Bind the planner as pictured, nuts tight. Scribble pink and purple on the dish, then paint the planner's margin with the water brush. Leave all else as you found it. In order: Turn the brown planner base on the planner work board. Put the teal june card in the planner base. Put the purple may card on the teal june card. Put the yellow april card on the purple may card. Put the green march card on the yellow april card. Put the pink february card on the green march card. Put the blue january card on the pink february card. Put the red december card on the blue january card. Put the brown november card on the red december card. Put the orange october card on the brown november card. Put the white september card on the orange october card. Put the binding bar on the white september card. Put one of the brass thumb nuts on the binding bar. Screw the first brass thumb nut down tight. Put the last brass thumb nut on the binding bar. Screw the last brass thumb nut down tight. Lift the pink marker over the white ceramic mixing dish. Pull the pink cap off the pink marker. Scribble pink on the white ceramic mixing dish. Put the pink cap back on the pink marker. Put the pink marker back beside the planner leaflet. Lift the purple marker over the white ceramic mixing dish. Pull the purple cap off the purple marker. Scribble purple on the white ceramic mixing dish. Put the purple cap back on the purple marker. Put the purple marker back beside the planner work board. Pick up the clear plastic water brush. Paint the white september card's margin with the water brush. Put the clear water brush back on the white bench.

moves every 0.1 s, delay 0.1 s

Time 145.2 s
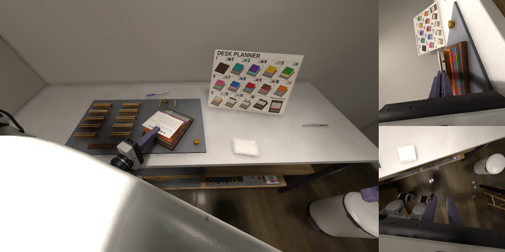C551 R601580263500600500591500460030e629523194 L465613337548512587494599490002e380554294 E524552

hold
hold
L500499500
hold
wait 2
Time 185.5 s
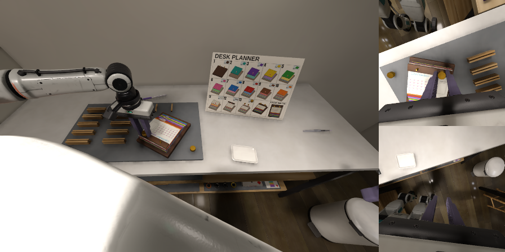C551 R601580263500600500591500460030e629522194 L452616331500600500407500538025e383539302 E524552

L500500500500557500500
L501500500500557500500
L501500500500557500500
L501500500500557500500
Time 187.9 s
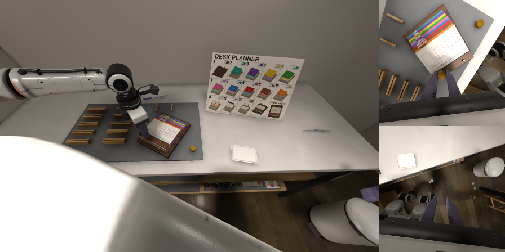C551 R601580263500600500591500460030e629522194 L452616331500600500558500419025e383538302 E524552

hold
hold
L499500500500495500500
L499500500500475500500
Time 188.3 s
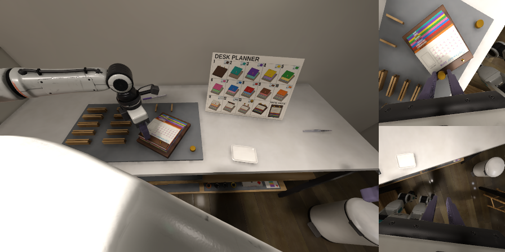C551 R601580263500600500591500460030e629522194 L452616331500600500558500419034e383538302 E524552

L500500500500454500500
L500500500500445500500
L500500500501443500500
L500500500501443500500
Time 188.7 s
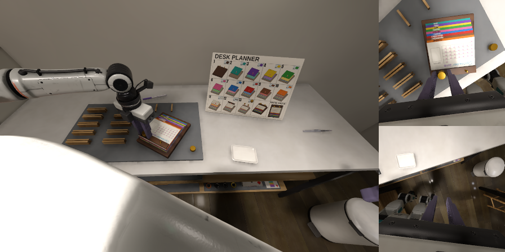C551 R601580263500600500591500460030e629522194 L452616331500600500597500475034e383539302 E524552

L500500500500443500500e500497501
L500500500500443500500
L501500501500443500500
L500500500500443500500
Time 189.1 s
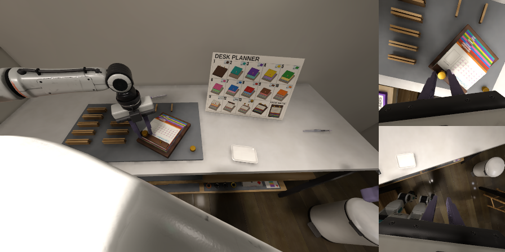C551 R601580263500600500591500460030e629522194 L452616331500600500587500549034e383538302 E524552

L500500500500443500500
L500500500501443500500
L500500500500443500500
L500500500500443500500
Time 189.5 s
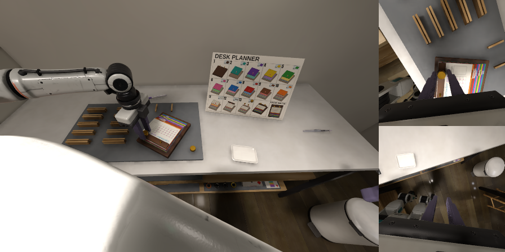C551 R601580263500600500591500460030e629522194 L452616331500600500517500598034e383539302 E524552

L499500500500443500500e501497501
L500500500500443500500
L500500500500442500500
L500500500500443500500
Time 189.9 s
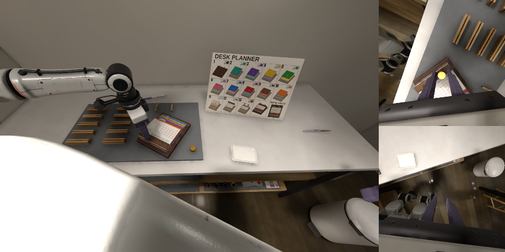C551 R601580263500600500591500460030e629522194 L452616332500600500427500568034e383539302 E524552

L500500500500443500500
L500500500500443500500
L500500500500443500500
L500500500501443500500
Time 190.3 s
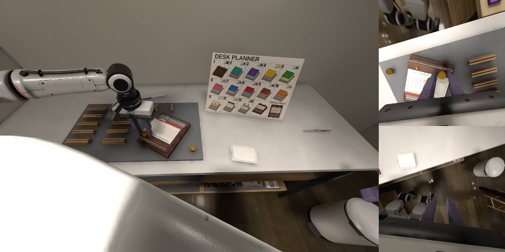C551 R601580263500600500591500460030e629522194 L452616331500600500400500498034e383539302 E524552

L499500499500443500500e498497499
L500500500500443500500
L500500500501443500500
L500500500501443500500
